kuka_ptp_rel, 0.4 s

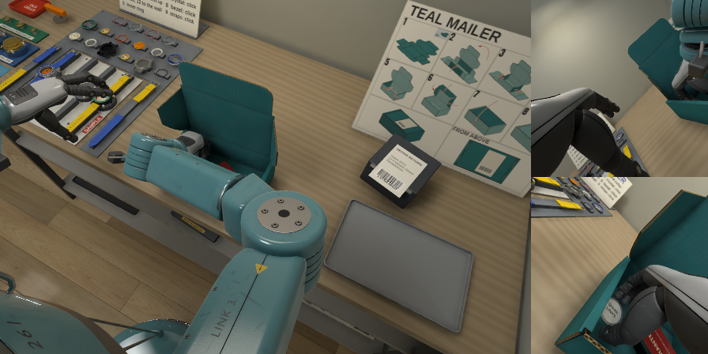R joints 75 3 -103 82 32 -70 92, 497 58 22, 2 0 -100, 100 9 2, 49, tips 15 15 125, 21 79 125, 4 78 125. L joints 56 78 -84 138 -12 -47 89, 441 241 153, 49 -12 -87, -84 22 -50, 96, tips 15 12 123, 22 -104 125, 4 -106 125. Torso joints 360. Base. Camera 208 -257 652, 47 21 -86, 47 -88 4

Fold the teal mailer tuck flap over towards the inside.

R: PTP_REL {A1 4.26, A2 1.58, A3 3.01, A4 5.39, A5 3.94, A6 -4.49, A7 -1.46}
R: GRIP(48.7)
L: PTP_REL {A1 4.65, A2 -4.34, A3 -1.85, A4 -0.70, A5 0.36, A6 -6.55, A7 0.65}
